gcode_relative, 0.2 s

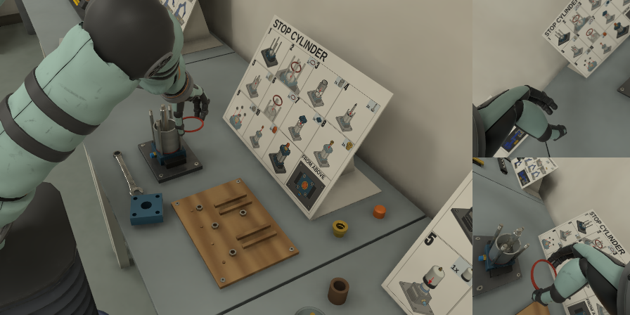R 490 4 157, -1 0 -100, 85 53 0, 53, tips 13 7 105, 20 73 106, 5 71 105. L 469 331 213, 0 0 -100, -100 0 0, 30, tips 13 -18 105, 20 -61 106, 5 -60 105. Camera 221 -711 687, 36 68 -64, 88 -47 0

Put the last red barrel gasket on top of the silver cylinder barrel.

T1 G91 G1 X-7.2 Y27.9 Z14.3 A0.3 B-0.3 C-7.9 S49.4
T2 G91 G1 X-0.2 Y0.4 Z0.0 A0.0 B0.0 C0.0 S30.5
